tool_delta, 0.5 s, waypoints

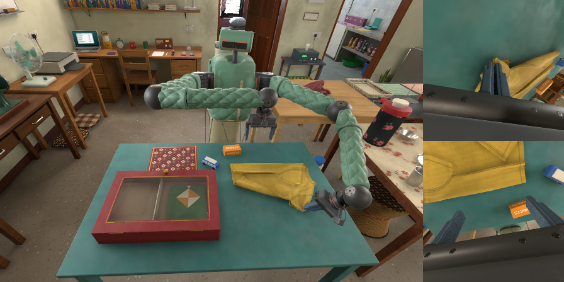R 247 591 766, 0 100 0, -100 0 -5, 110. L 449 777 498, -51 81 27, -72 -58 39, 3. Base. Camera 813, 2 63 78, 100 -3 0

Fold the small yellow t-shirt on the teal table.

R500500500 L505495507508500499515
